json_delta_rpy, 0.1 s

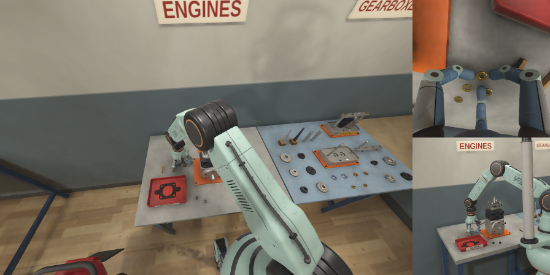R 487 284 5, 1 -1 -100, 25 97 -1, 30, tips 0 -23 133, 20 11 133, -20 11 133. Base. Head -8 50. Camera 48 200 744, 64 -9 -77, -14 -99 0

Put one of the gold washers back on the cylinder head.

{"arm": {"position": {"x": -0.4, "y": 0.1, "z": -2.0}}}
